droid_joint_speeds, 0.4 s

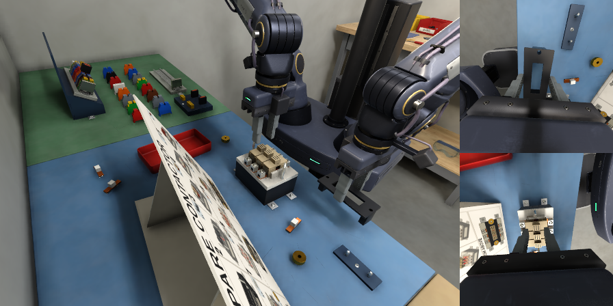R joints -12 40 39 89 -38 78 -18, 414 23 135, 0 0 -100, -99 16 0, 31. L joints 3 9 7 118 -25 57 -80, 363 231 83, 0 0 -100, 99 -16 0, 53. Torso joints 461. Camera 834 342 479, -55 -56 -61, -74 67 5

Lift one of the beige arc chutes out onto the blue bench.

[0.01, 0.04, -0.03, 0.07, -0.04, -0.10, 0.03, 0.71, 0.02, 0.11, -0.03, 0.07, -0.07, -0.17, 0.06, 0.59, 0.000]
